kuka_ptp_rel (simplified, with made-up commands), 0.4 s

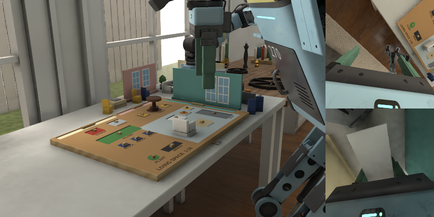R joints 120 93 -118 122 -103 70 -112, 331 -462 25, 0 0 -100, 60 80 0, 54. L joints 8 113 29 122 113 -86 40, 385 376 269, 0 1 -100, 0 -100 -1, 110. Torso joints 409. Base. Camera 458 977 393, 1 -95 -30, -100 0 -3

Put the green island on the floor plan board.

R: PTP_REL {A1 4.68, A2 2.19, A3 11.00, A4 4.43, A5 7.49, A6 14.07, A7 2.05}
R: GRIP(43.9)
L: PTP_REL {A1 -0.12, A2 0.11, A3 0.03, A4 -0.07, A5 0.03, A6 0.08, A7 -0.02}
